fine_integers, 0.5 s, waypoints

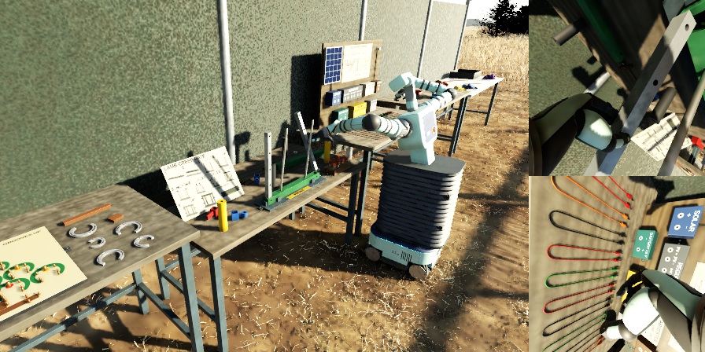R 352 -535 350, -3 -72 -69, 89 29 -35, 15, tips 14 20 90, 14 59 92, 6 36 62. L 518 569 252, 15 97 -19, -91 21 35, 16, tips 12 -27 104, 18 -58 107, 5 -54 107. Base. Camera -501 2184 883, 59 -70 -41, -77 -64 -2
35210,-53498,35006,13631,21921,-9581,1460,1403,2019,9016,1430,5864,9199,552,3613,6204,51806,56916,25191,-9829,16840,12487,1649,1218,-2713,10392,1845,-5840,10718,464,-5405,10675,0,0,0

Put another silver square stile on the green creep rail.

35181,-53532,34989,13633,21928,-9578,1464,1398,2012,9017,1492,5872,9130,553,3615,6216,52375,57543,23962,-9025,17073,12681,158,1287,-4865,9550,1732,-4423,10389,345,-4420,10297,-3,-7,-1
